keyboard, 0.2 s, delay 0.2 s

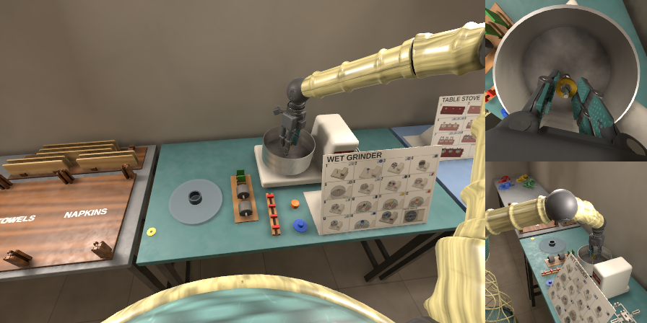R 192 604 689, -1 100 0, 76 1 65, 34. Base. Camera 1613, 0 72 69, 100 0 0

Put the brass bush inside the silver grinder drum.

> f19 x4
